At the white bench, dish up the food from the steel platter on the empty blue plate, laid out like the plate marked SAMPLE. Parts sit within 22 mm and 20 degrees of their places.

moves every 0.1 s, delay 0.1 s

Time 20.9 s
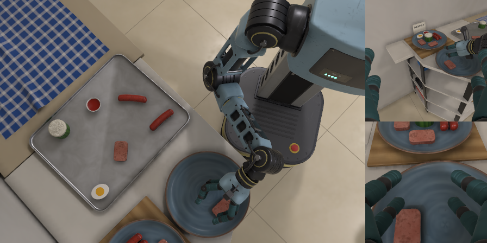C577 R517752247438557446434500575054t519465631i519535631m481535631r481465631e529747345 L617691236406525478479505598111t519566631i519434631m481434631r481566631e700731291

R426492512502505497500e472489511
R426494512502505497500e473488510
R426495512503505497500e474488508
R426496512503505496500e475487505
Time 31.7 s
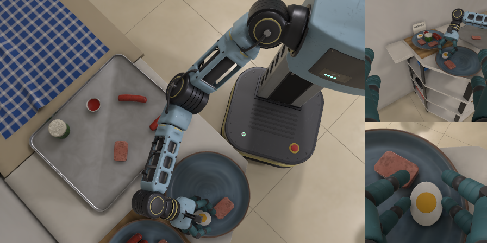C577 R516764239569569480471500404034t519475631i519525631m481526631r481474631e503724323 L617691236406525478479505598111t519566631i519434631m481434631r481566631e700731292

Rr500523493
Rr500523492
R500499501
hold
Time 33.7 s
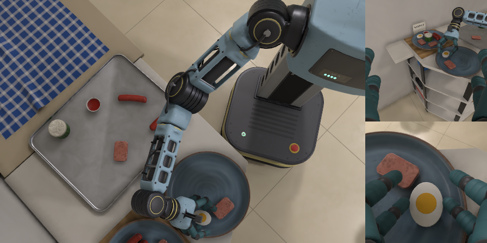C577 R516761239569569480471500404052t519466631i519534631m481528630r481472630e503724323 L617691236406525478479505598111t519566631i519434631m481434631r481566631e700731292

R494457505m500502501r500498501
R492464508m500503500r500497501
R492476508m500504500r500495501
R494486506m500504500
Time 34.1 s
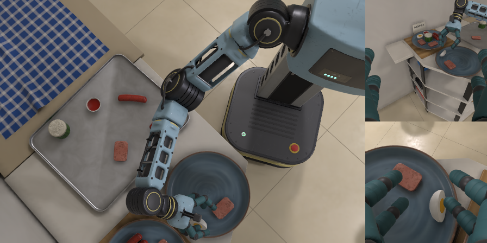C577 R514749240569570479471500404052t519466631i519534631m481530631r481470631e500721324 L617691236406525478479505598111t519566631i519434631m481434631r481566631e700731292

hold
hold
hold
hold
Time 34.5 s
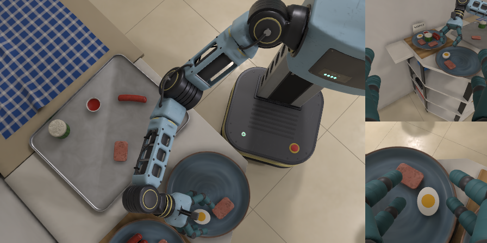C577 R513747241569569479471500404052t519466631i519534631m481533631r481466631e499720325 L617691236406525478479505598111t519566631i519434631m481434631r481566631e700731292

B499499500
B494495496
B484488489
B471479481
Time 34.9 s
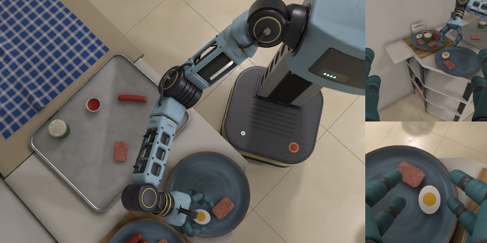C577 R512747243569570479471501404052t519466631i519534631m481533631r481466631e498720326 L616691237406525479479505598111t519566631i519434631m481434631r481566631e699731292

L498497507 B461471474
B454466470
B451464468
B452464469
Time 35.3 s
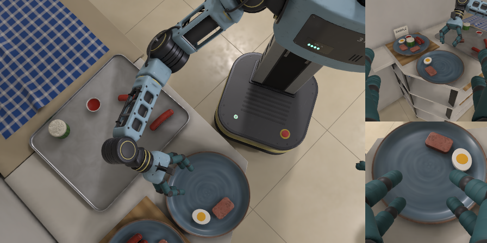C577 R496747272567569474464500407052t519466631i519534631m481533631r481466631e490720352 L599690258404525486487506599111t519566631i519434631m481434631r481566631e689731304

B457467471
B464473476
B474481483
B486490491
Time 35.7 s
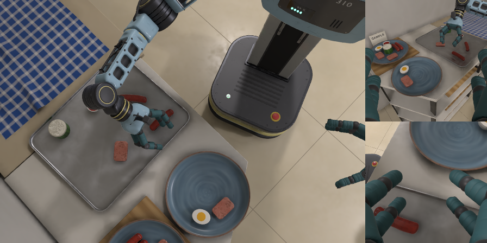C577 R482747301565569468456500410052t519466631i519534631m481533631r481466631e482720382 L584690279404526493495506600111t519566631i519434631m481434631r481566631e676731319

hold
hold
hold
hold
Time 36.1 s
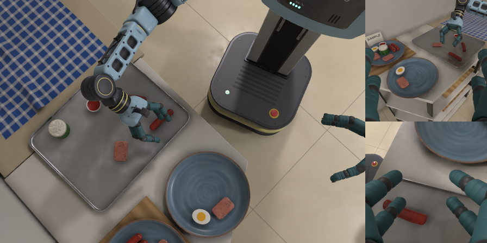C577 R482747303565569468455500410052t519466631i519534631m481533631r481466631e482720388 L583691280403525494496505600111t519566631i519434631m481434631r481566631e674731322

hold
hold
hold
R500500500500501500500t500499500i500501500m500502500r500499500
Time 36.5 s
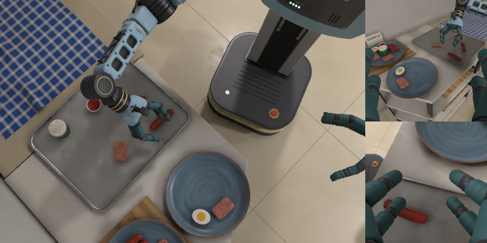C577 R482747304565569468455500410052t519466631i519534631m481533631r481466631e481720389 L583691281403525494496505600111t519566631i519434631m481434631r481566631e674731322

R495500499499504500500
R490500498499508499500
R484500496498513499500i500501500r500499500
R481500494498518499500
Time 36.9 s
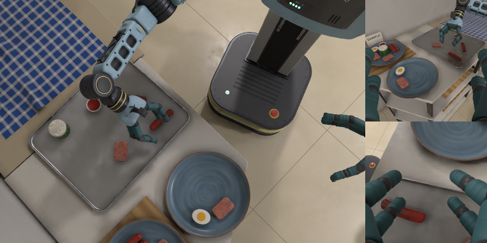C577 R480747303563569465451500413053t519465631i519534631m481535631r481466631e481720389 L583691281403525494496505600111t519566631i519434631m481434631r481566631e674731322

R479501493497521499500
R479501493497523498500
R480501494496524498500
R481501494496524498500
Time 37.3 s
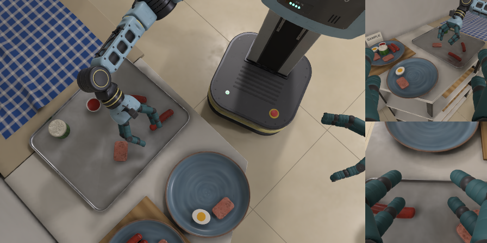C577 R473748300555567450433499426054t519465631i519535631m481535631r481465631e481722393 L583691281403525494496505600111t519566631i519434631m481434631r481566631e674731322

R482502494496524499500
R482502494497524499500
R482503494497525498500
R483503494496525498500
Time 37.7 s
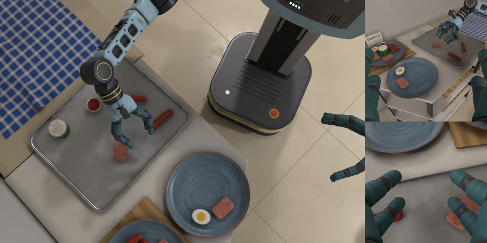C577 R467748298541564435416498445054t519465631i519535631m481535631r481465631e482725398 L583691281403525494496505600111t519566631i519434631m481434631r481566631e674731322

R483504494496524498500
R483504494496524499500
R482504493497524499500
R481505493497524499500
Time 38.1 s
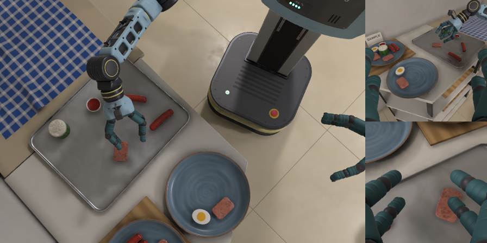C577 R461750295524561424405498469054t519465631i519535631m481535631r481465631e484728403 L583691281403525494496505600111t519566631i519434631m481434631r481566631e674731322

R480505493497523498500
R481505493497521499500
R484505494497517499500
R487504495498513500500
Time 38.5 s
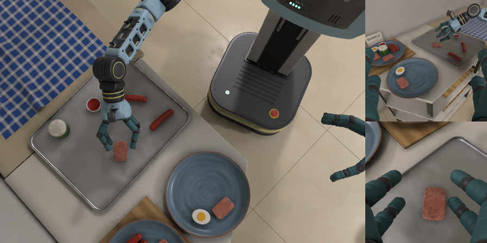C577 R454751293505558419400499493054t519465631i519535631m481535631r481465631e486730404 L583691281403525494496505600111t519566631i519434631m481434631r481566631e674731322

R492503497
R496501499499504500500
hold
hold
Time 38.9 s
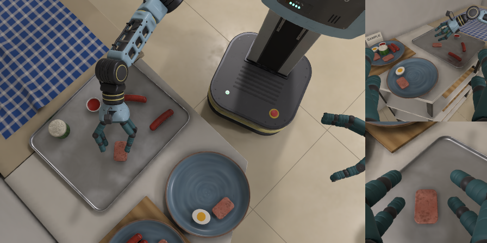C577 R451752292498557418400500502054t519465631i519535631m481535631r481465631e488731404 L583691281403525494496505600111t519566631i519434631m481434631r481566631e674731322

hold
R501509496
R501519491
R500530490
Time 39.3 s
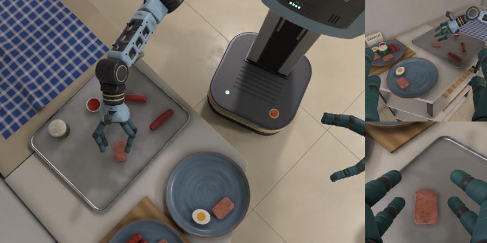C577 R451754291498557418400500502054t519465631i519535631m481535631r481465631e488731404 L583691281403525494496505600111t519566631i519434631m481434631r481566631e674731322

R500536493500501500500
R500534497
R501528500
R501517501
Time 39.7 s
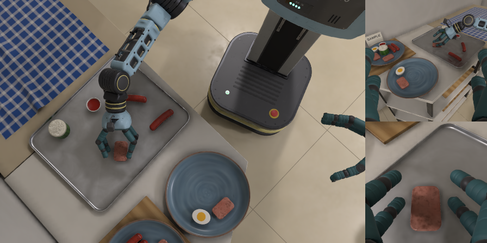C577 R451764288498557418400500502054t519465631i519535631m481535631r481465631e490733400 L583691281403525494496505600111t519566631i519434631m481434631r481566631e674731322

hold
hold
hold
hold
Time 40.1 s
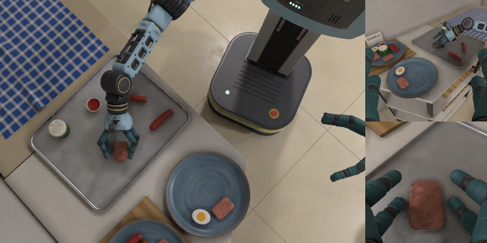C577 R451767289498557418400500503054t519465631i519535631m481535631r481465631e492734400 L583691281403525494496505600111t519566631i519434631m481434631r481566631e674731322

Rt500505500i500495500m500490500r500505500
hold
Rt500505500i500495500m500495500r500505500
Rt500505500i500495500m500495500r500505500
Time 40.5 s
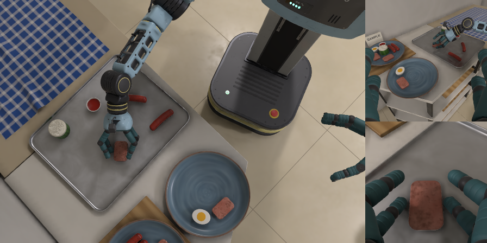C577 R451767289498557418400500503046t519469631i519531631m481529631r481469631e492734400 L583691281403525494496505600111t519566631i519434631m481434631r481566631e674731322

Rt500505500i500495500r500505500
Rt500502500i500498500m500499500r500502500
Rt500503499i500495499m500494499r500506499
Rt500506498i500490497m500488497r500511497
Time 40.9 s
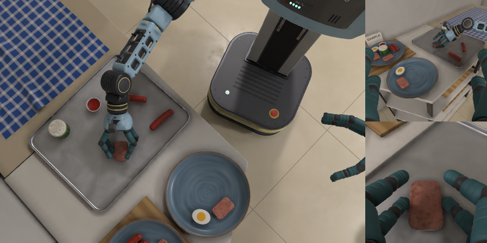C577 R451767289498557418400500503038t519473631i519527631m481527631r481471631e492734400 L583691281403525494496505600111t519566631i519434631m481434631r481566631e674731322

R500494500t500510497i500484496m500482495r500517496
R501483500
R504471499t500496501i500506502m500499500r500502500
R512462498r500502500
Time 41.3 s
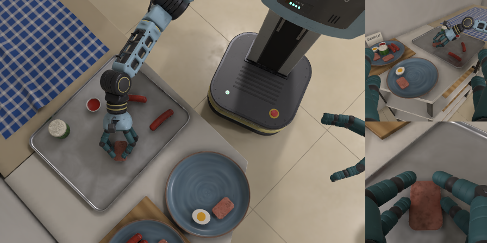C577 R451765288498557418400500503015t519482629i519514628m481525631r481473631e491734400 L583691281403525494496505600111t519566631i519434631m481434631r481566631e674731322

R518464496r500503500
R522473495i500505501m500498500r500504500
R519483495r500505500
Rm500497500
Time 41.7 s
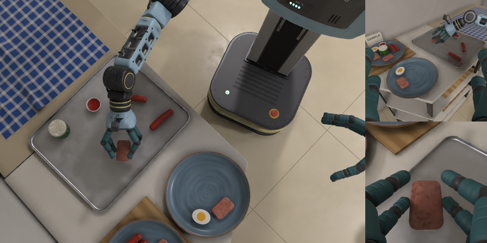C577 R456755287497557418400500503033t519475631i519525631m481527631r481473631e490733401 L583691281403525494496505600111t519566631i519434631m481434631r481566631e674731322

R506496499r500505499
Rm500495499r500505499
Rr500505499
Rm500494499r500505499
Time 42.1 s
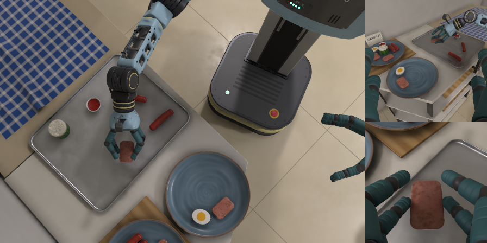C577 R458754286498557418400500503034t519475631i519525631m481528632r481474632e490733401 L583691281403525494496505600111t519566631i519434631m481434631r481566631e674731322

Rm500494499r500506499
R507499499500499500500m500493499
R518498496500496500500e500500499
R534497492500492500500m500492498e502501497
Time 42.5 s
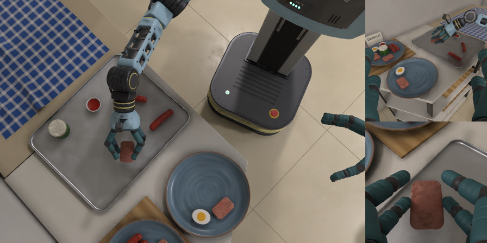C577 R459754286498557418400500502034t519475631i519525631m481527632r481474632e490733401 L583691281403525494496505600111t519566631i519434631m481434631r481566631e674731322

R549496487500488500500r500507498e503502494
R560495484500484500500m500492498
R567495482500480500500m500492498
R570495482500477500500r500508498
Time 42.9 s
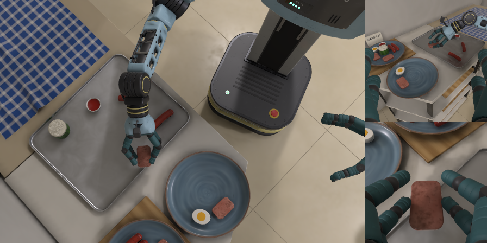C577 R474753282508557418401500490034t519475631i519525631m481527631r481473631e491734400 L583691281403525494496505600111t519566631i519434631m481434631r481566631e674731322

R572495482500475500500m500492498
R572496481500474500500m500491498
R572498481500474499500r500509498
R572499481500475499500
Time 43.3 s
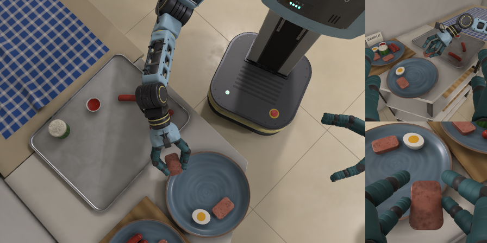C577 R496752276529557423407500465034t519475631i519525631m481526631r481473631e494735393 L583691281403525494496505600111t519566631i519434631m481434631r481566631e674731321

R572501481500476499500
R571504481500477500500
R569510481499479500500m500490498r500510498
R560520484499483500500
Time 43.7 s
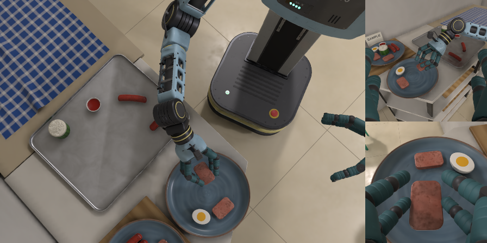C577 R519753270548557433419500442034t519475631i519525631m481526631r481473631e498734383 L583691281403525494495505600111t519566631i519434631m481434631r481566631e674731321

R546530489500489500500
R529535494500494500500
R514532498r500511497
R506524500m500489497
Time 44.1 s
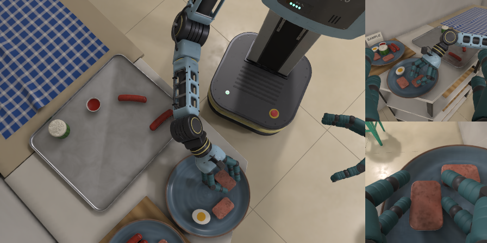C577 R533762266556557440427500432034t519475631i519525631m481526631r481473631e505735376 L583691281403525494495505600111t519566631i519434631m481434631r481566631e674731321

hold
R500506501r500511497
hold
Rr500512497
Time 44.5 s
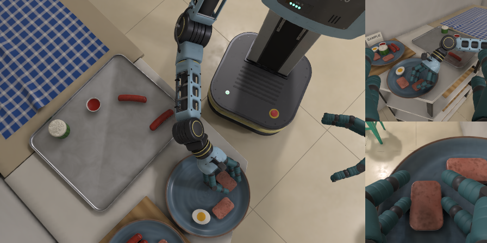C577 R534766266556557440427500432034t519475631i519525631m481526631r481474631e507736375 L583691281403525494496505600111t519566631i519434631m481434631r481566631e674731321

Rm500488497
hold
hold
hold
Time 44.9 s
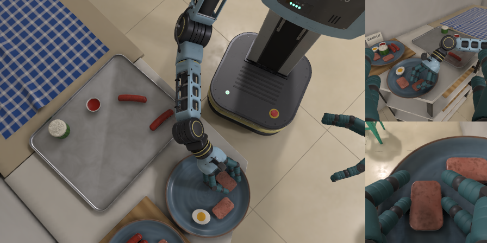C577 R534766266556557440427500432034t519475631i519525631m481526631r481474631e507736375 L583691281403525494496505600111t519566631i519434631m481434631r481566631e674731321

Rr500513497
hold
R499500502
Rm500487497
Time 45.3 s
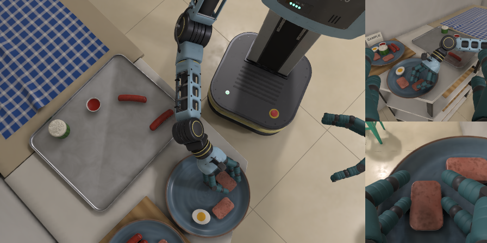C577 R534766266556557440427500432034t519475631i519525631m481526631r481474631e507736375 L583691281403525494496505600111t519566631i519434631m481434631r481566631e674731321

hold
Rr500514497
hold
Rt500493500i500507500m500494498r500507498
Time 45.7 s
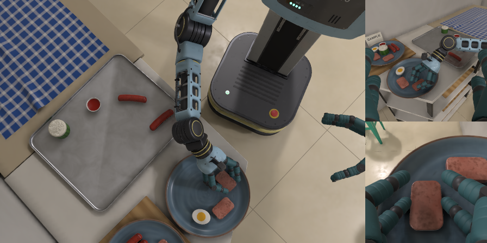C577 R534766266556557440427500432034t519475631i519525631m481526631r481474631e507736376 L583691281403525494496505600111t519566631i519434631m481434631r481566631e674731321

Rt500492500i500509500m500497498r500504498
Rm500498498r500502498
Rm500499499r500501499
R500499501m500499499r500500499
